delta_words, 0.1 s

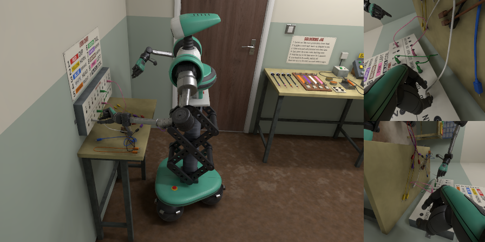R -329 788 1902, -70 69 -18, 27 2 -96, 11, tips 15 28 125, 15 65 126, 7 44 74, -10 40 66, -22 39 59. L -443 848 1361, -94 33 3, -3 0 -100, 10, tips 15 -30 124, 15 -65 125, 7 -44 69, -10 -41 62, -22 -40 55. Base. Camera 1768, 2 52 85, 100 -4 0

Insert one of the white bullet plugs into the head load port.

R right 0 open 1t500500499i500500500m500500500r500500499l500500500 L right 0 tipaway 0 close 1t500500500i500500500m500500505r500500502l501501504 B500500500
